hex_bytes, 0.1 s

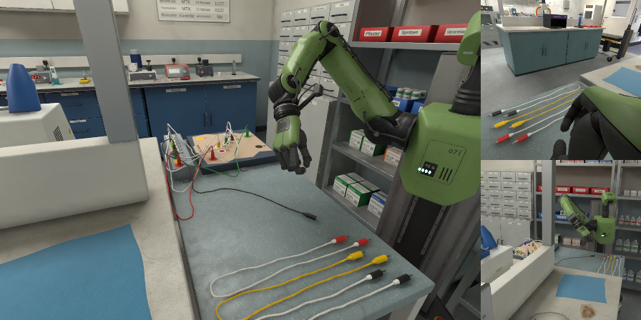R 156 281 503, 42 87 -24, -50 1 -86, 6, tips 18 32 106, 18 62 108, 6 44 74, -10 40 66. Base. Camera 411, 0 45 89, 100 -1 0

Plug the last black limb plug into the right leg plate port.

7AA7F989A81481E7E8EEF800800800800800800800800800800800800800800800
